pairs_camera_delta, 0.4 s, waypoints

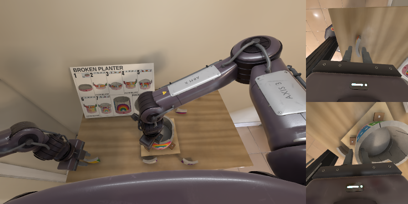R -5 185 607, 0 57 82, 54 -69 48, 25. L -306 262 591, 14 56 81, 3 -82 57, 30. Base. Camera 698, 0 -57 -82

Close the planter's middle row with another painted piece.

R: position x=+0 y=-7 z=-10 rotation rx=+0.1 ry=-0.1 rz=+0.1 grip=+5 | L: position x=+0 y=+0 z=+0 | base forward=+0 left=+0 turn_left=+0.0
